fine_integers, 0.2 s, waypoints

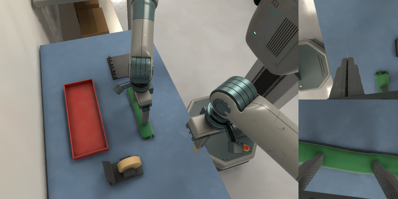R 632 23 27, 0 0 -100, 2 -100 0, 110. L 512 271 173, 0 0 -100, 100 0 0, 2. Base. Camera 755 428 756, -20 -51 -84, -95 30 5
63154,2270,2672,-31405,-302,61,10987,51170,27081,17255,22209,22186,-4,153,0,0,0

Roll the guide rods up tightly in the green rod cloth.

64562,2162,3667,-31439,-461,15,10988,51189,27074,17259,22130,22271,13,0,-22,2,-1
